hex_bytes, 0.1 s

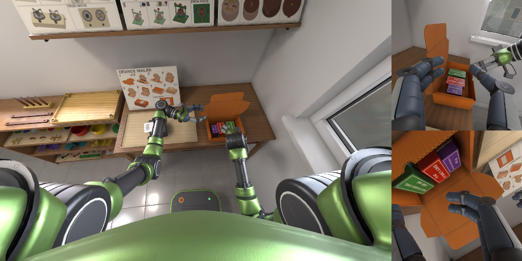R 181 695 426, -28 57 78, -89 -46 2, 78, tips 0 -104 126, 12 -8 133, -12 -8 133. L 41 612 471, 97 10 22, 23 -8 -97, 46, tips 0 32 146, 12 -31 147, -12 -31 147. Base. Head -2 60. Camera 1665, 0 87 50, 100 0 0

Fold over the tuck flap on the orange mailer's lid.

7487CA8947B876AA9562680080080080080080080080080086372183D800800800B758007BE7E780083E7F480083E7F4800800800800800
